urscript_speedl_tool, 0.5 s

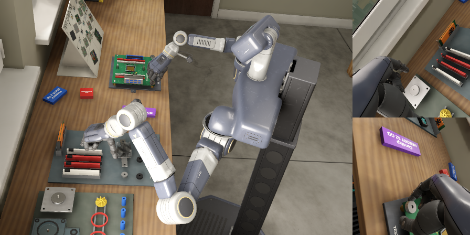R 40 1251 1669, -16 98 12, -67 -1 -75, 17, tips 17 26 124, 16 72 126, 6 44 74, -10 40 66, -22 39 59. L -138 1041 992, -1 100 0, 94 1 -35, 72, tips 15 13 123, 15 -106 123, 6 -43 74, -10 -40 66, -21 -39 59. Base. Camera 1293, 7 66 75, 99 -11 0

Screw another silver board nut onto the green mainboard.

speedl(in_tool([0.042, 0.057, -0.008, 0.00, 0.00, 0.00]), a=5) # right
rq_move(219) # right
set_thumb([-0.002, 0.000, 0.000]) # right
set_index([0.000, 0.000, 0.000]) # right
set_middle([0.000, 0.000, 0.000]) # right
set_ring([0.000, 0.000, 0.000]) # right
set_little([0.000, 0.000, 0.000]) # right
speedl(in_tool([0.001, -0.003, 0.001, 0.00, 0.00, 0.00]), a=5) # left
rq_move(63) # left
set_thumb([0.000, 0.000, 0.000]) # left
set_index([0.000, 0.000, 0.000]) # left
set_middle([0.000, 0.000, 0.000]) # left
set_ring([0.000, 0.000, 0.000]) # left
set_little([0.000, 0.000, 0.000]) # left
set_base([0.001, -0.001, -0.003])
